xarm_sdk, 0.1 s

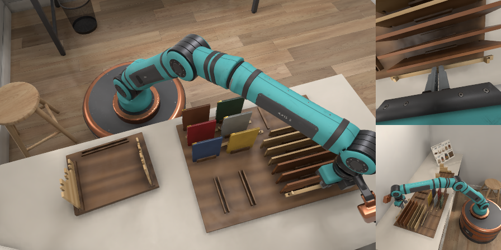R 946 337 96, 1 0 -100, 23 97 0, 5. Base. Camera 998 -154 930, -45 23 -86, 47 88 -1
arm.set_servo_cartesian([945.8, 337.3, 96.1, -180.0, 0.5, 166.5])
arm.set_gripper_position(36)
base.move(0.0, 0.0, 0.0)

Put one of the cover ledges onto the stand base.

arm.set_servo_cartesian([927.9, 314.1, 160.3, -180.0, 0.4, 166.5])
arm.set_gripper_position(3)
base.move(-0.1, 0.0, 0.0)
